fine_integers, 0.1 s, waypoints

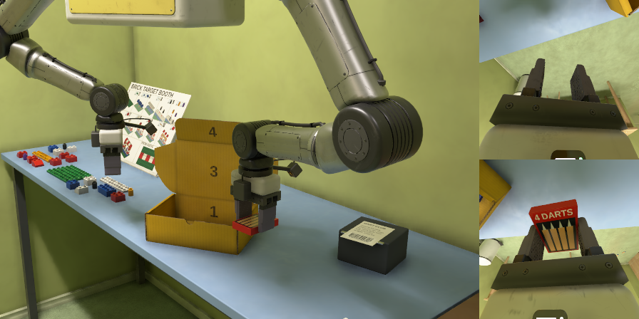R 111 -160 130, 0 0 -100, -20 -98 0, 54. L 128 281 164, -1 1 -100, -69 -72 0, 44. Base. Camera -772 -730 556, 79 55 -27, 57 -82 1
11068,-15955,12996,31213,-3208,31,5422,12773,28084,16374,-29087,11735,122,4361,0,0,0

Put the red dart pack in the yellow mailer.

13722,-7541,13128,31379,-497,-12,5052,12763,28131,16355,-29091,11736,124,4361,-3,34,-7
